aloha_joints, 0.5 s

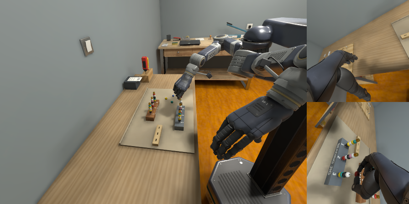R joints 87 88 -99 120 75 -42 -19, 432 -279 922, 27 -22 -94, 64 77 1, 5, tips 17 32 107, 18 60 108, 6 44 69, -10 41 61, -22 39 56. L joints -49 96 61 116 -74 -98 -63, 442 230 1088, 0 0 -100, -100 0 0, 96, tips 15 12 123, 21 -106 124, 4 -106 125, -13 -107 122, -28 -104 102. Torso joints 543. Base. Camera 669 457 1402, -9 -83 -55, -98 15 -8
[-0.857, 1.684, 1.067, 2.032, -1.298, -1.711, -1.105, 1.00, 0.015, 0.012, 0.123, 0.021, -0.106, 0.124, 0.004, -0.106, 0.125, -0.013, -0.107, 0.122, -0.028, -0.104, 0.102, 1.518, 1.531, -1.734, 2.093, 1.314, -0.728, -0.336, 0.05, 0.017, 0.032, 0.107, 0.018, 0.060, 0.108, 0.006, 0.044, 0.069, -0.010, 0.041, 0.061, -0.022, 0.039, 0.056, 0.543, 0.000, 0.000, 0.000]

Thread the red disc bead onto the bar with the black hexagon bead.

[-0.857, 1.683, 1.067, 2.032, -1.297, -1.711, -1.105, 1.00, 0.015, 0.012, 0.123, 0.021, -0.106, 0.124, 0.004, -0.106, 0.125, -0.013, -0.107, 0.122, -0.028, -0.104, 0.102, 1.521, 1.523, -1.747, 2.104, 1.281, -0.735, -0.306, 0.03, 0.017, 0.033, 0.106, 0.018, 0.058, 0.107, 0.006, 0.044, 0.070, -0.010, 0.041, 0.061, -0.021, 0.039, 0.056, 0.543, 0.000, 0.000, 0.000]
